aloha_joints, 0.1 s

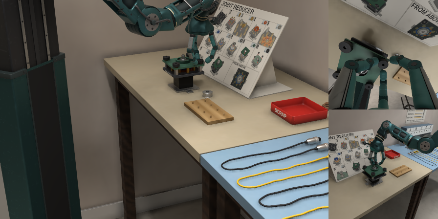R joints -67 36 70 37 -91 114, 221 495 966, 0 0 -100, 75 -66 0, 33, tips 0 -22 151, 23 13 153, -23 13 153. Torso joints 779. Base. Camera 953 -1066 1477, -46 81 -38, 88 48 -3
[-1.162, 0.626, 1.226, 0.654, -1.593, 1.989, 0.22, 0.000, -0.022, 0.151, 0.023, 0.013, 0.153, -0.023, 0.013, 0.153, 0.779, 0.000, 0.000, 0.000]

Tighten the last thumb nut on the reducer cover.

[-1.164, 0.628, 1.224, 0.654, -1.592, 1.989, 0.24, 0.000, -0.025, 0.152, 0.022, 0.013, 0.153, -0.023, 0.013, 0.153, 0.779, 0.000, 0.000, 0.000]
